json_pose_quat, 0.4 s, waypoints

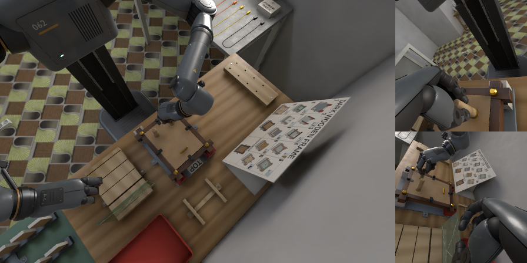R 542 -258 247, 1 1 -100, 49 87 1, 9, tips 17 28 108, 25 64 109, 6 44 75, -13 40 66. L 475 82 115, 2 -2 -100, 78 63 0, 8, tips 16 -35 123, 25 -59 125, 6 -59 124, -13 -42 57. Base. Camera 751 -66 805, -22 26 -94, 68 73 4
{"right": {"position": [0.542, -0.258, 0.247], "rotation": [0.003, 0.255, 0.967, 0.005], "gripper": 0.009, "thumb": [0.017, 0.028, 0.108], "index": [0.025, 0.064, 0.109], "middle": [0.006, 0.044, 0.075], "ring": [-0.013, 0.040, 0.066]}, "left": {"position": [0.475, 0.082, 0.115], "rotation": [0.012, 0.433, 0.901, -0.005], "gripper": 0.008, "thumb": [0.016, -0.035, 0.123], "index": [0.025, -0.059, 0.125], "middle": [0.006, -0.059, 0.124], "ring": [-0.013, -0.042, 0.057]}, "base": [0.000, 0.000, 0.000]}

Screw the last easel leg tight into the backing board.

{"right": {"position": [0.542, -0.259, 0.247], "index": [0.026, 0.064, 0.109], "ring": [-0.013, 0.041, 0.066]}, "left": {"position": [0.476, 0.081, 0.116], "rotation": [0.014, 0.736, 0.677, -0.005], "gripper": 0.000, "thumb": [0.020, -0.062, 0.111], "index": [0.024, -0.043, 0.119], "middle": [0.006, -0.047, 0.118], "ring": [-0.013, -0.043, 0.056]}}
